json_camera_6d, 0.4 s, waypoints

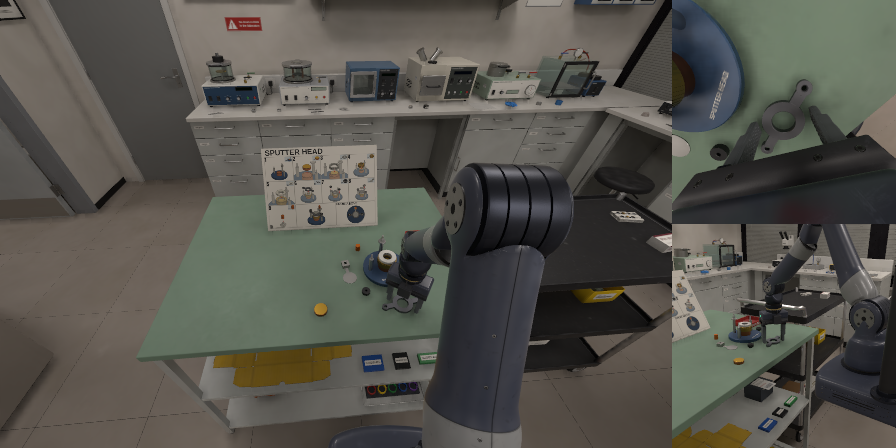R 192 222 758, 0 76 65, 85 34 -40, 71. Base. Head 3 40. Camera 674, 0 -76 -65
{"arm": {"position": [0.192, 0.222, 0.758], "rotation": [0.520, -0.555, 0.650, 0.854, 0.337, -0.396], "gripper": 0.071}, "base": [0.000, 0.000, 0.000], "head": [0.044, 0.704]}

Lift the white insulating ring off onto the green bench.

{"arm": {"position": [0.192, 0.222, 0.757], "rotation": [0.512, -0.556, 0.655, 0.859, 0.329, -0.393], "gripper": 0.071}, "base": [0.000, 0.000, 0.000], "head": [0.043, 0.704]}
